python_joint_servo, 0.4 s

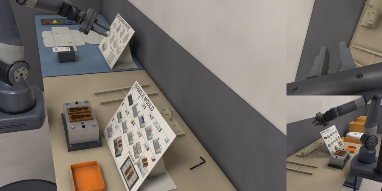R joints -36 4 107 -71 47 140, 493 124 413, 85 -24 -46, -51 -57 -65, 22. Torso joints 595. Base. Camera 159 -1294 899, 32 81 -49, 94 -32 7
arm.servo_j([-0.626, 0.070, 1.865, -1.241, 0.818, 2.452])
arm.gripper.move(0.022)
torso.move(0.595)
base.move(0.000, 0.000, 0.000)

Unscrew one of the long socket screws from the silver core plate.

arm.servo_j([-0.535, 0.024, 1.968, -0.887, 0.737, 2.306])
